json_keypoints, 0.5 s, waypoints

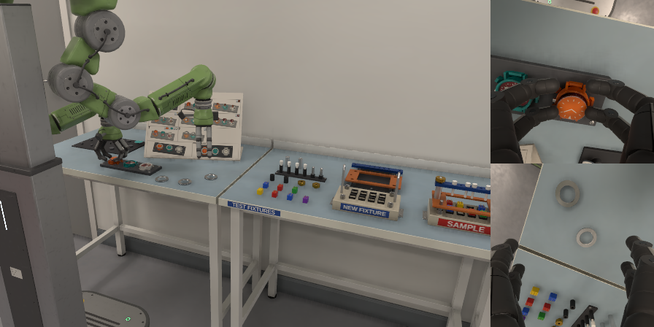R 372 -367 135, 0 0 -100, 89 46 0, 126, tips 18 -74 147, 18 74 147, -18 74 147, -18 -74 147. L 358 49 26, -1 -2 -100, -15 99 -2, 28, tips 18 22 131, 18 -22 131, -18 -24 131, -18 23 131. Base. Camera -878 -1041 612, 87 35 -36, 38 -92 1
{"right": {"points": [372.2, -367.0, 254.9, 307.7, -401.1, 134.8, 437.1, -333.2, 134.9], "thumb": [18.4, -73.8, 146.7], "index": [18.4, 73.7, 146.7], "middle": [-18.4, 73.7, 146.7], "ring": [-18.4, -73.7, 146.7]}, "left": {"points": [359.5, 51.3, 146.3, 354.1, 72.0, 25.8, 361.5, 25.0, 26.8], "thumb": [18.3, 21.9, 130.9], "index": [18.4, -21.7, 130.8], "middle": [-18.4, -23.7, 131.1], "ring": [-18.4, 23.4, 131.0]}, "base": [0.0, 0.0, 0.000]}

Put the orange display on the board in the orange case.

{"right": {"points": [371.9, -366.9, 254.9, 307.5, -401.3, 134.9, 436.9, -333.4, 135.0]}, "left": {"points": [359.4, 51.8, 145.0, 352.6, 79.8, 24.3, 362.3, 17.5, 25.8], "thumb": [18.3, 29.9, 130.9], "index": [18.4, -29.7, 130.8], "middle": [-18.4, -21.2, 127.1], "ring": [-18.4, 22.0, 126.9]}, "base": [0.2, 0.0, 0.000]}
